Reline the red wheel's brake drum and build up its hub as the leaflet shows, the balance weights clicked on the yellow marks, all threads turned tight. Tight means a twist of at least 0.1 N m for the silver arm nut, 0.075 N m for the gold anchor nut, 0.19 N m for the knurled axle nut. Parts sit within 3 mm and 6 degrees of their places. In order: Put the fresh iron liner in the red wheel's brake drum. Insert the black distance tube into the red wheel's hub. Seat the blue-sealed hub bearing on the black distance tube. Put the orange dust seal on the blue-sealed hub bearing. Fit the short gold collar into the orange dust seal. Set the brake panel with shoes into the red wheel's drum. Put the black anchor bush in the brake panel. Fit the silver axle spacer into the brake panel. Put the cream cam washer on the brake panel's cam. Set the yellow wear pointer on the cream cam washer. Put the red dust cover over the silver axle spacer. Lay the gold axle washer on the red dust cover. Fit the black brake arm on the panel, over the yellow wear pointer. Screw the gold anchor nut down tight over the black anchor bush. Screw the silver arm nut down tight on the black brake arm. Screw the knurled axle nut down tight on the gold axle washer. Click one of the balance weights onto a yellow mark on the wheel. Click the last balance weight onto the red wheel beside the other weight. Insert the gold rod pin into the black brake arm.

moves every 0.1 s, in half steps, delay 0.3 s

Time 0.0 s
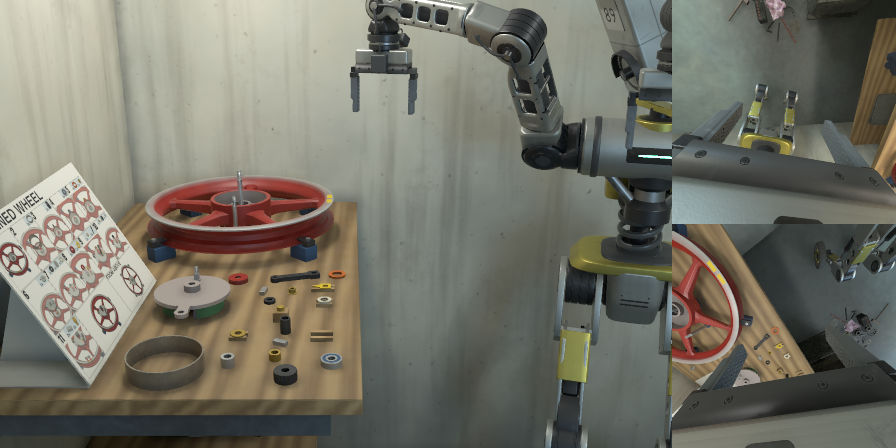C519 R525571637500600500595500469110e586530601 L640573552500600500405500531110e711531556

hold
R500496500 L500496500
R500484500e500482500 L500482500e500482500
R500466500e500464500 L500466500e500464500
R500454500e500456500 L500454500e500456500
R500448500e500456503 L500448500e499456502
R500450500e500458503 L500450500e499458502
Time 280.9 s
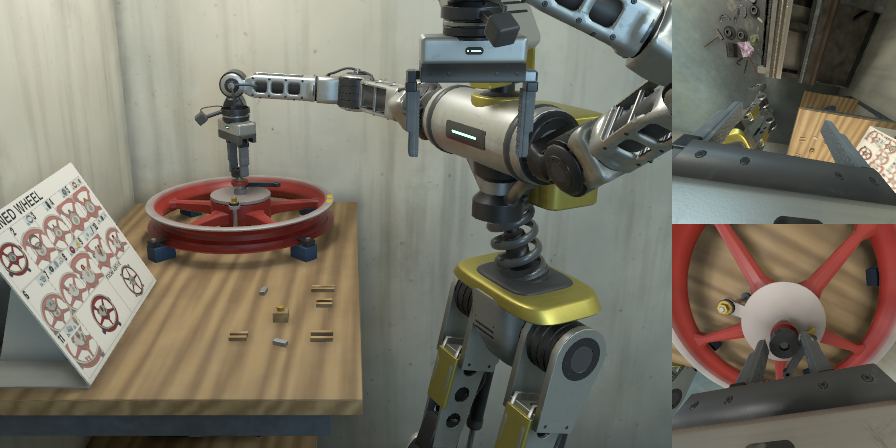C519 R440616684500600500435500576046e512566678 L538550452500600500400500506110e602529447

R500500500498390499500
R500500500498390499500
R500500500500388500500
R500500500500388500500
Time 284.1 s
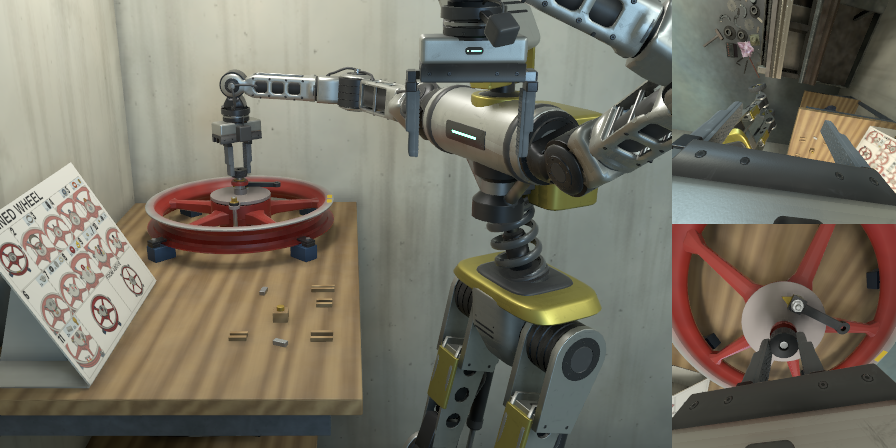C519 R440616684500600500587500550035e512566678 L538550452500600500400500506110e602529447

R500500500500612500500
R500500500500612500500
R500500500500610500500
R500500500500610500500
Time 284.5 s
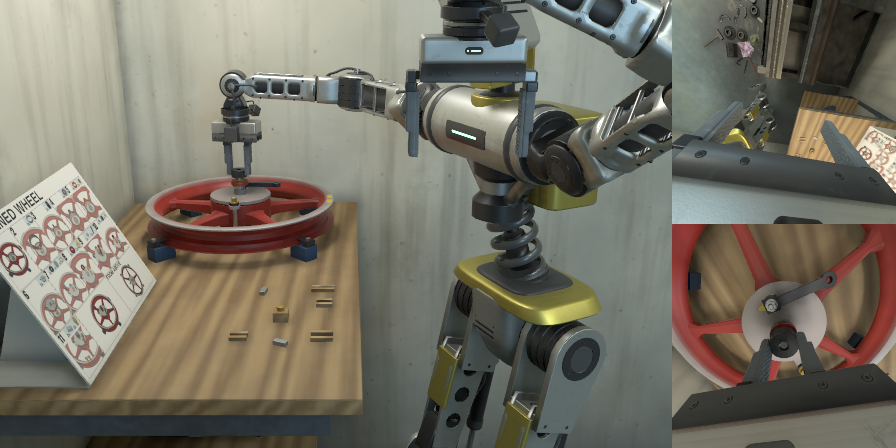C519 R440616684500600500595500469035e512566678 L538550452500600500400500506110e602529447

R500500500500586500500
R500500500500542500500
hold
hold
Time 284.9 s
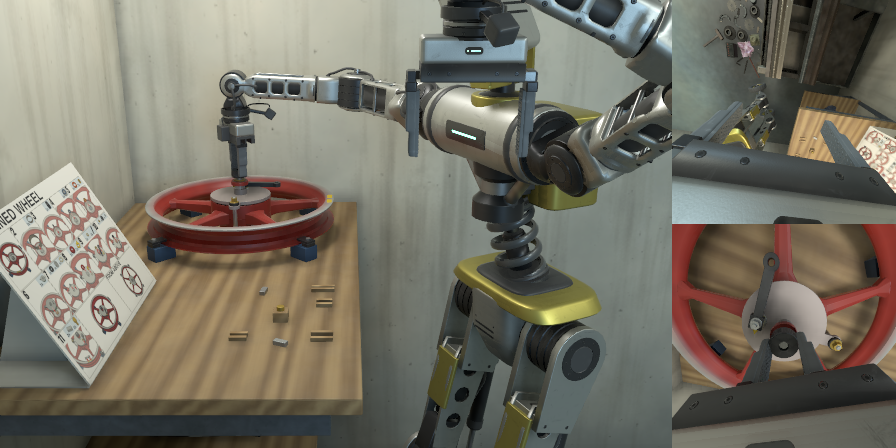C519 R440616684500600500549500413035e512566678 L538550452500600500400500506110e602529447

R500500500500500500511
hold
hold
hold
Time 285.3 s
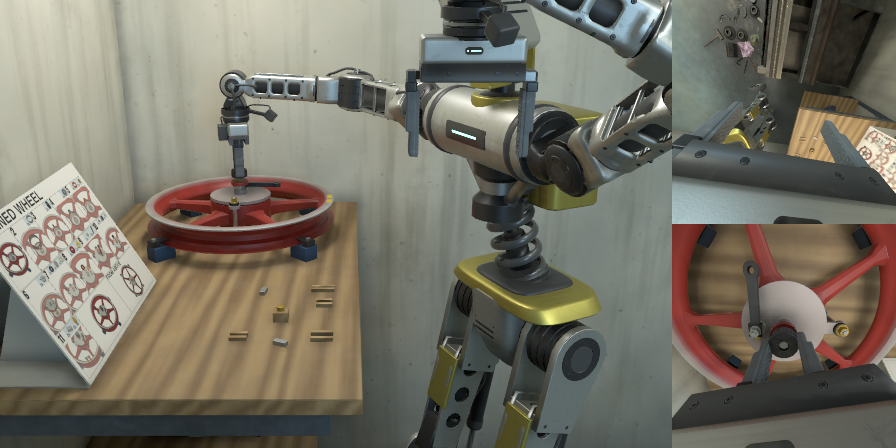C519 R440616684500600500522500403035e512566678 L538550452500600500400500506110e602529447

R500500500500492500500
R500500500500452500500
R500500500500412500500
R500500500500394500500
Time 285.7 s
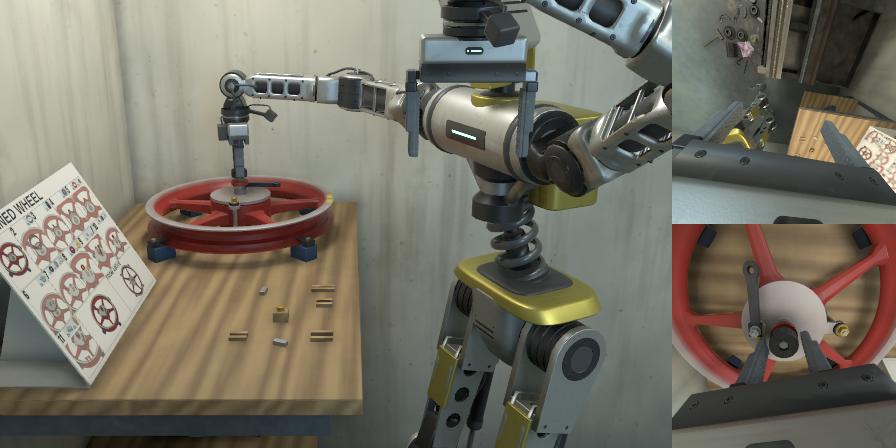C519 R440616684500600500522500402046e512566678 L538550452500600500400500506110e602529447

R500500500500390500500
R500500500500388500500
R500500500502388501500
R500500500502388501500
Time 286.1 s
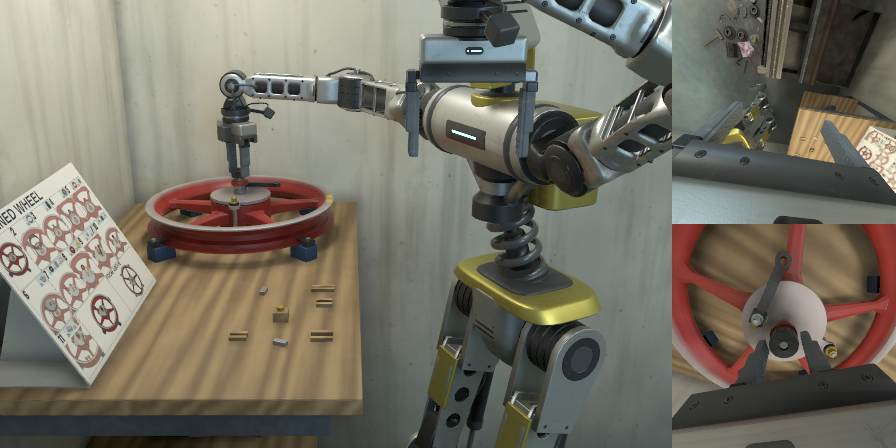C519 R440616684500600500570500429046e511566678 L538550452500600500400500506110e602529447

R500500500500388500500
R500500500500390500500
R500500500500390500500
R500500500500388500500
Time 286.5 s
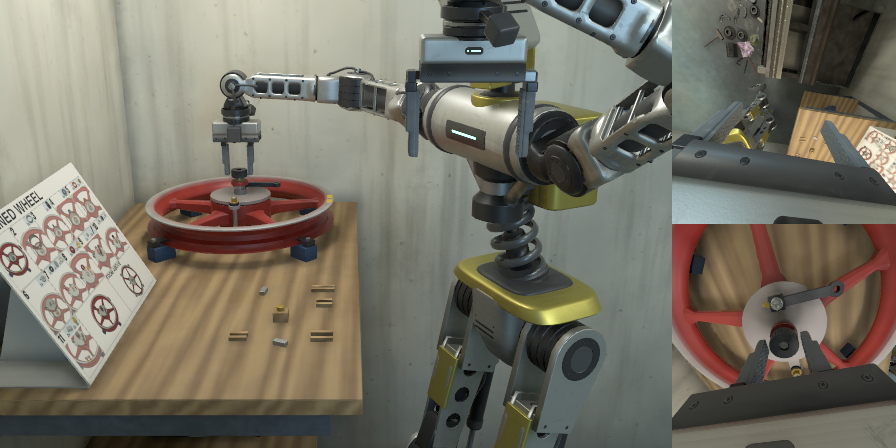C519 R440616684500600500600500506046e512566678 L538550452500600500400500506110e602529447

R500500500501388498500
R500500500500390500500
R500500500500390500500
R500500500500388500500
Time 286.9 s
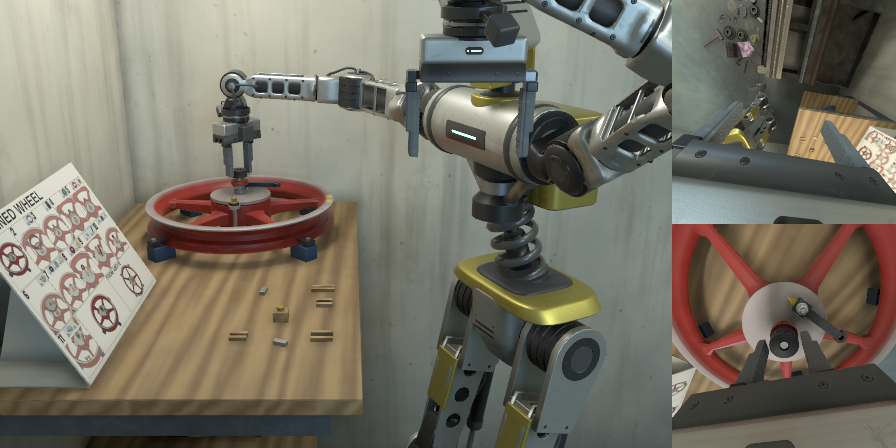C519 R440616684500600500570500572046e512566678 L538550452500600500400500506110e602529447

R500500500500388500500
R500500500500390500500
R500500500500390500500
R500500500500388500500
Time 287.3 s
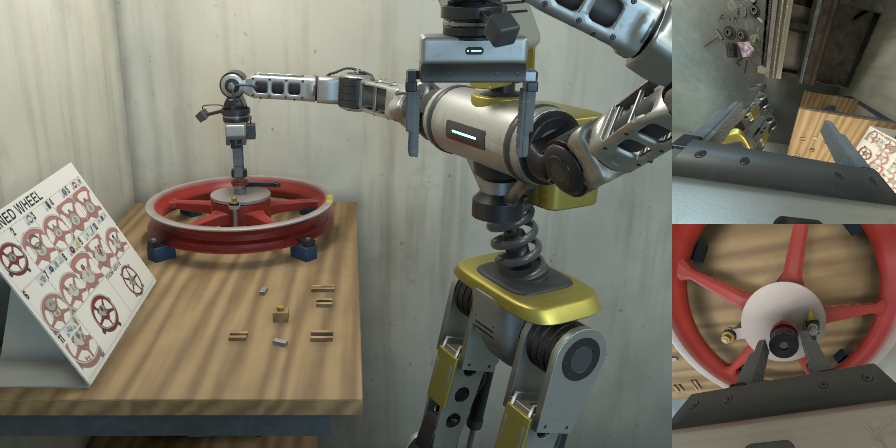C519 R440616684500600500482500598046e512566678 L538550452500600500400500506110e602529447

R500500500500388500500
R500500500500390500500
R500500500500390500500
R500500500500388500500
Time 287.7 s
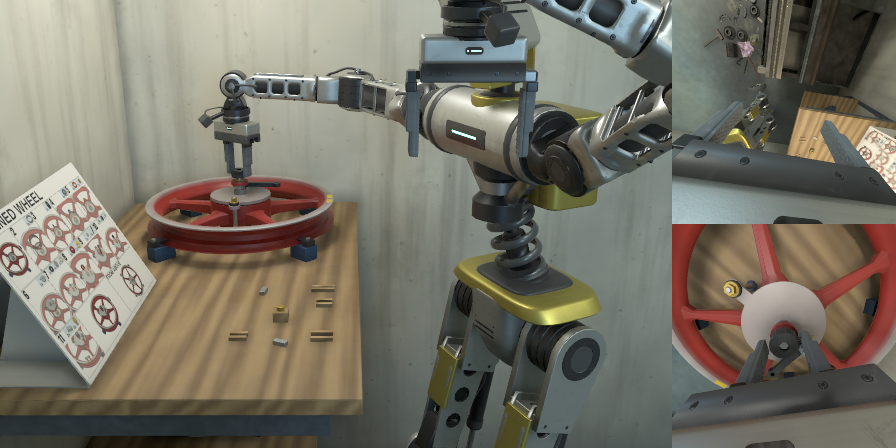C519 R440617684500600500421500561046e512566678 L538550452500600500400500506110e602529447

R500500500500388500500
R500500500500390500500
R500500500500398500500
R500500500501436498500
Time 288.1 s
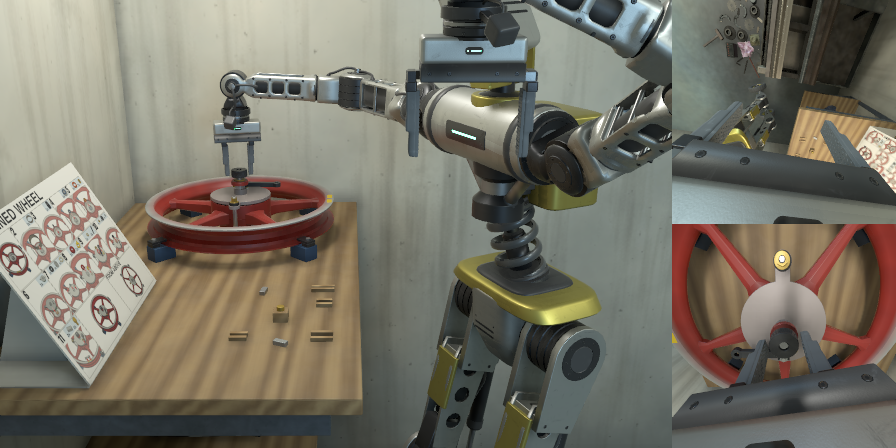C519 R440617684500600500405500470046e512566678 L538550452500600500400500506110e602529447

R500500500501478498460
R500500500500496500460
R500500500500500500460
R500500500500500500490
